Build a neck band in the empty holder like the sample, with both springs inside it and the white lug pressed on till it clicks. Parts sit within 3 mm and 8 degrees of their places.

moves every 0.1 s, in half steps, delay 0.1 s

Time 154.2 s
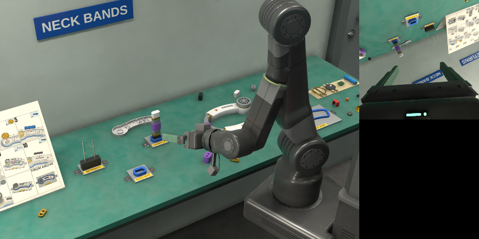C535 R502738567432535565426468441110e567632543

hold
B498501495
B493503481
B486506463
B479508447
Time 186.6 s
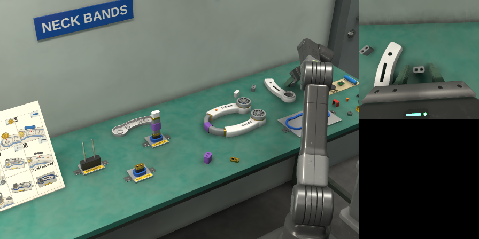C535 R624793737465580548581500559051e617719623

hold
R501498498500500500468
hold
hold
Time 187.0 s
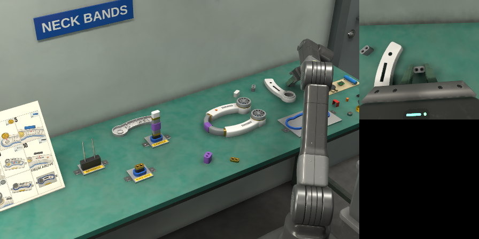C535 R624792737465580548581500559029e617719623

R499498497
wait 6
R496498494
hold
hold
hold
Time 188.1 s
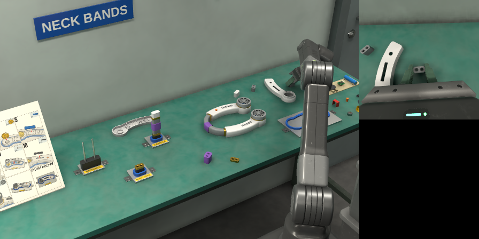C535 R624792736465580549581500559029e617718622

R498484499
R497468497
R489442486
R475428473
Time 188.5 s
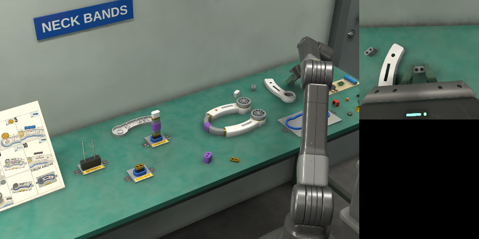C535 R623787736465580548581500559029e616716620

R453434453501502498500
R434458436
R421478426
R420492423497500501500
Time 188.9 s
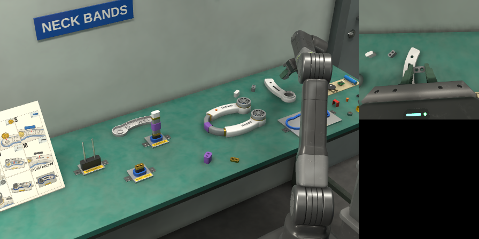C535 R610777724466580549582499558029e609702608

R419498420497502501500
R419498420
R419496420
R419498420500500500500
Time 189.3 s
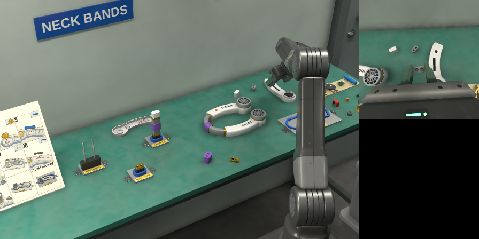C535 R593777708466580549582500557029e601691594

R419498420
R418498422500502500500
R418498422
R418498422
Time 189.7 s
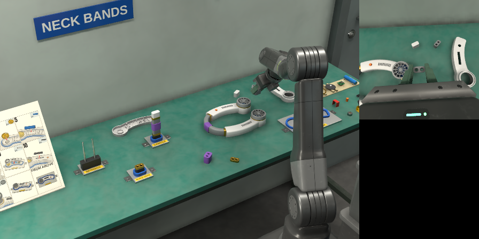C535 R576777691467580550583500556029e595684581

R419496420
R419496420
R421498421500502500500
R420498423
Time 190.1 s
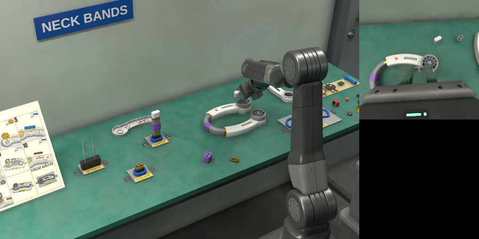C535 R559777675467580550583500555029e591680568

R420498423
R420498423
R419498420
R419500420499502502500
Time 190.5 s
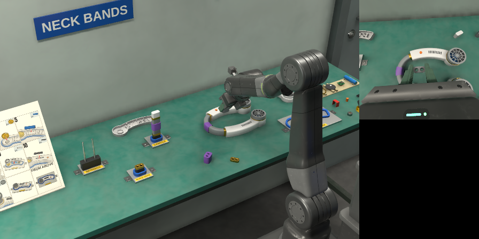C535 R541776659468580550584500555029e589678558

R421500421
R420500423
R420498423
R420498423498502499500
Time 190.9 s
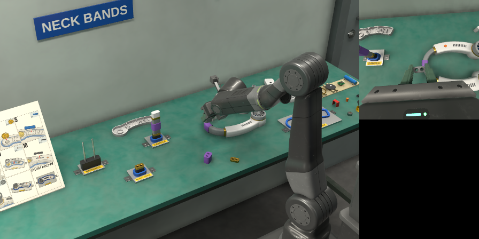C535 R524776642468580550584500554029e587677552

R420500423
R420502423499502502500
R420500423
R420498423
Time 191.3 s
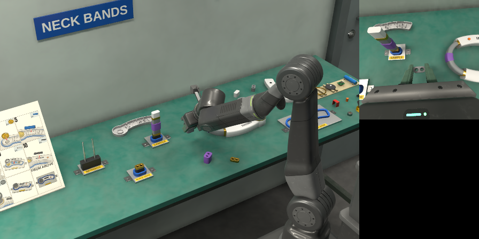C535 R507776626469580551585500553029e582677548

R420498423
R420500423
R422500424498502499500
R422500424
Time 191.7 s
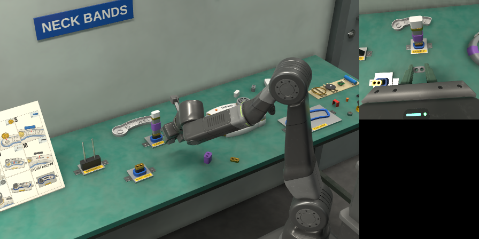C535 R490776610469580551585500552029e575678545

R422500424
R423498427499500502500
R433498435
R446500445
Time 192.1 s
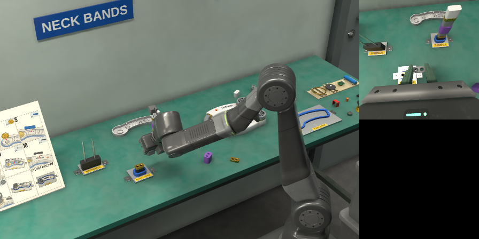C535 R473776595469581551586500551029e565681542

R463504464
R479508478500500500500
R491510490
R497510497
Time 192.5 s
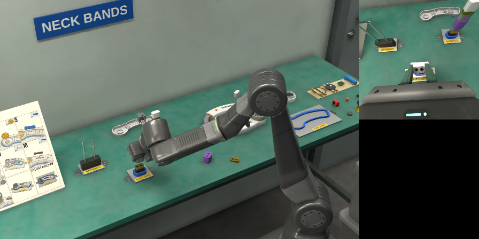C535 R467778589470581551586500551029e561683540

hold
R502500501
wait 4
R504498502
R505500502
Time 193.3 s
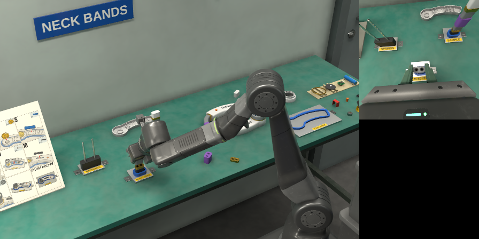C535 R467779589469581551586500551029e560683540

hold
R502498501
hold
R502500501
R502510501500502500500
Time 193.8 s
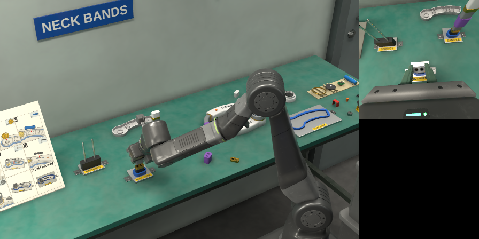C535 R468779589469581551586500551029e560683540

R501518503499504502500
R501516503
R504508502
hold
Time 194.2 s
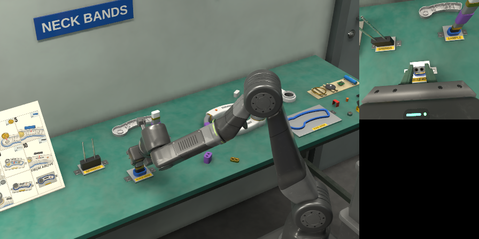C535 R468782590470581551587501550029e559684541

R503502499500500500517
hold
hold
hold
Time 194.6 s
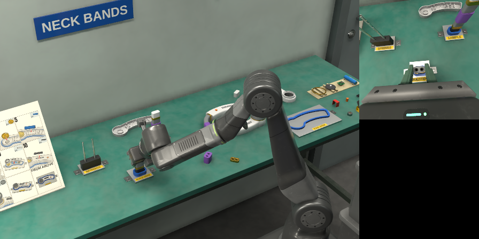C535 R468782590470581551587501550044e558684541

hold
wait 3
R503482497
R507464494500498500508
R523450497500492500500
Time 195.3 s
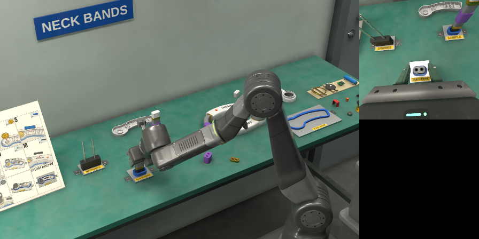C535 R468780589470581551587501550046e561683540

R541450505500484500500
R569466517500478500500
R587486525499476497500
R596498530499476497500
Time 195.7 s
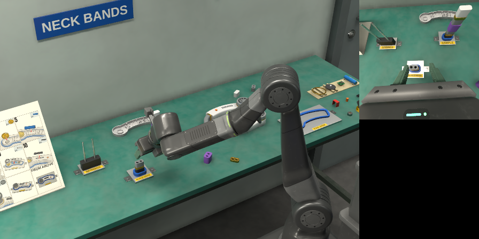C535 R479772591464581547580501561054e577678540

R596500530498476499500
R596500530498474499500
R596498530499474497500
R597500528499476497500
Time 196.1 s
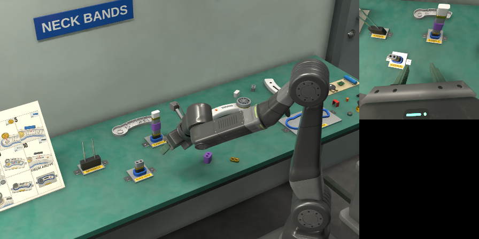C535 R499772597457582538567501574054e594675539

R597500528499476497500
R596500530500476496500
R591502527500476496500
R570516520499480497500
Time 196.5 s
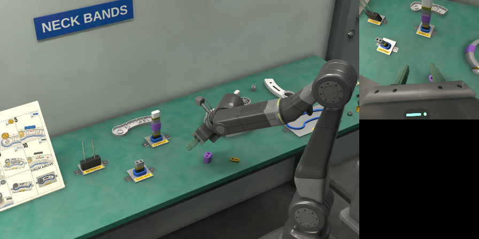C535 R517772602452582531555501584054e605674535

R544530513501484498500
R523534508501490498500
R511528505499494497500
R504520502
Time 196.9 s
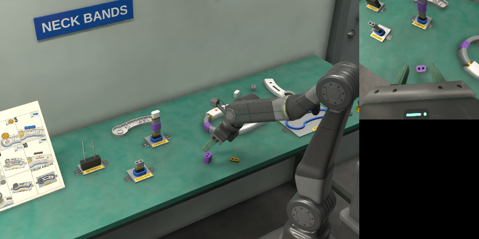C535 R528778605449583524544500590054e605674535

R502512501
hold
hold
R500500500
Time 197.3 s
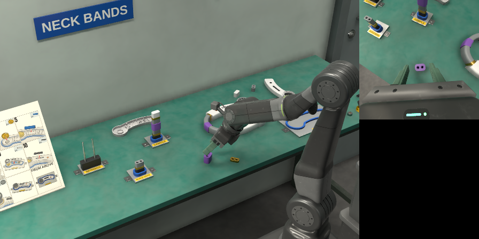C535 R528780606450583524543500590054e604674535

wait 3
R500500500
R498500499
hold
R500500500
hold
hold
R498516504
R495532507
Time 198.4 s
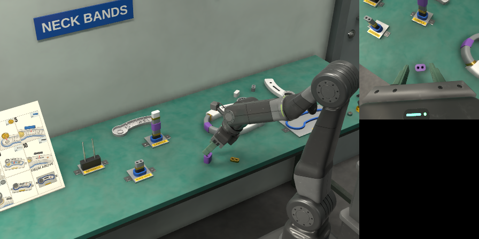C535 R528781606450583524543500590054e603674536

R493540506500498500500
R496538505
R498534504
R499526502
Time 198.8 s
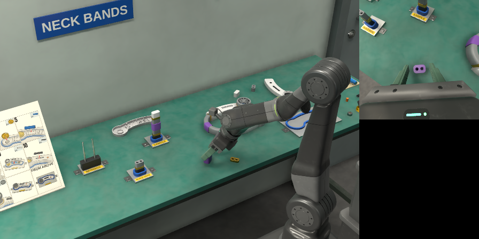C535 R527789607450583523542500591054e596675542

R500514500
hold
hold
R500498500500500500477
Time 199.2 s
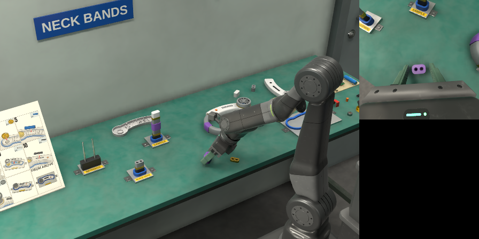C535 R526792607450583523542500591054e595675543

hold
hold
hold
hold
hold
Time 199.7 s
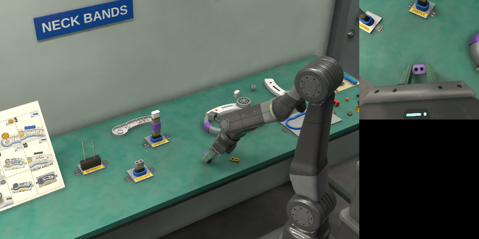C535 R526792607450583523542500591033e595675543

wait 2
R500486500
R498470499500502500500
R489448495500508500500
R473432492500516500500
